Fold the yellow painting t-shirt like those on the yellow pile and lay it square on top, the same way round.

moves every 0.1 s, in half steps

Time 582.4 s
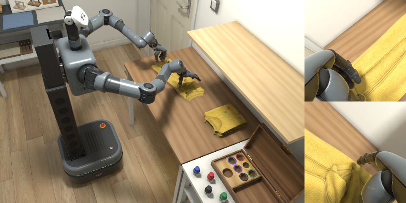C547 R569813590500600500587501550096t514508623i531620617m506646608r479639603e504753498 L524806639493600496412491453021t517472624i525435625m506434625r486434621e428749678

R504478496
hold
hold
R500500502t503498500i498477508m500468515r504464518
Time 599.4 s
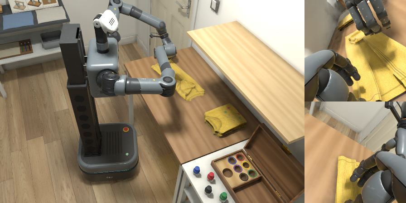C547 R529805619502600493481507598035t517521623i526572625m506573624r485573621e530750508 L540813658507599490440512579035t517479624i526427625m506427625r485427621e445731684

R478510546500478500500
R480512542500478500500
R482510540500478500500
R484510538500478500500
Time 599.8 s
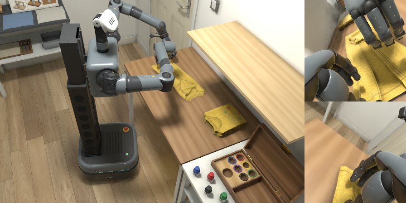C547 R526808628503600493467508594035t517521623i526572625m506573624r485573621e529753520 L540814658507599490440512579035t517479624i526427625m506427625r485427621e445731684

R486510538500480500500
R486510534500482500500
R488510530500484500500
R490508528500484500500
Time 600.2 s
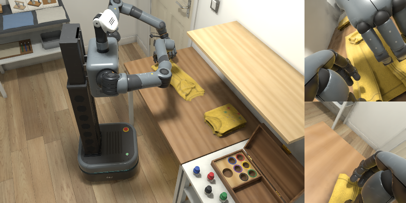C547 R523810636504600493452508587035t517521623i526572625m506573624r485573621e525755530 L540814658507599490440512579035t517479624i526427625m506427625r485427621e445731684

R490508526500486500500
R492506522500488500500
R494506518500490500500
R496504510500494500500
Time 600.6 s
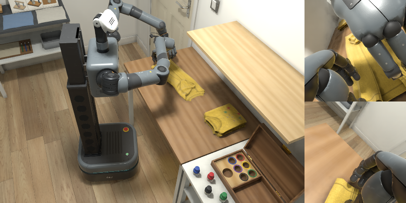C547 R521812641505600493444509583035t517521623i526572625m506573624r485573621e522757537 L540814658507599490440512579035t517479624i526427625m506427625r485427621e445731684

hold
hold
hold
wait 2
L500500498
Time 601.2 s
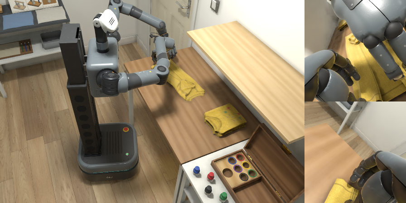C547 R521812641505600493444509583035t517521623i526572625m506573624r485573621e522757538 L540814658507599490440512579035t517479624i526427625m506427625r485427621e445731684

hold
hold
hold
R498502500 L500502500
R496504502 L498504502
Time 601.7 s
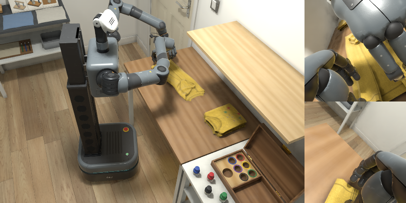C547 R521812641505600493444508583035t517521623i526572625m506573624r485573621e522757538 L540814658507599490440512579035t517479624i526427625m506427625r485427621e446731684

R494506506 L496506502500502500500
R494508506 L496508502
R494508504 L498508502
R494508504 L498508502
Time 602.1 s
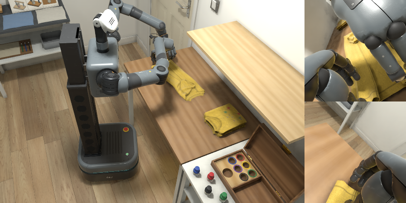C547 R519814642505600493444509583035t517521623i526572625m506573624r485573621e521758539 L540816659507599490441512580035t517479624i526427625m506427625r485427621e446731685

R494508504 L498506502502502500500
R492508506 L496506502
R494508506 L496506502500502500500
R494508504 L496508502
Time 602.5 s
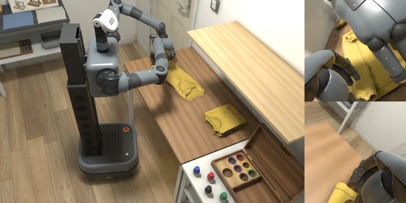C547 R518816643505600493444509583035t517521623i526572625m506573624r485573621e520758540 L539817659507599490442512580035t517479624i526427625m506427625r485427621e446732685

R494508504e498496504 L498508502
R492508504e500488506 L498508502500502500500
R492506504e498494506 L498508504
R494506506e496500508 L498506504
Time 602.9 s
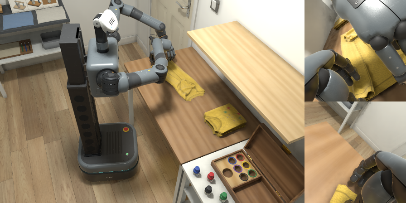C547 R517817644505600493444509583035t517521623i526572625m506573624r485573621e520757541 L539819660507599490443512581035t517479624i526427625m506427625r485427621e446733685

R496508504e498494506 L498506502
R498510500 L498510500
R500510498 L500510500
R500510500 L500510500
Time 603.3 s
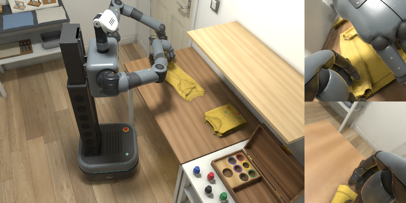C547 R516820644505600493444509583035t517521623i526572625m506573624r485573621e520757542 L538821660507599490443512581035t517479624i526427625m506427625r485427621e447733685

R500512500e498496504 L500510500
R500512500e498494504 L500510498
R500510500e498498502 L500510498
R500510500e500496502 L498510500
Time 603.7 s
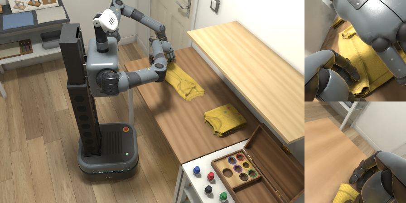C547 R516822645505600493444509583035t517521623i526572625m506573624r485573621e519757543 L538823660507599490443512581035t517479624i526427625m506427625r485427621e448734685

R500506498e500498502 Le504500498
L500502500
hold
hold
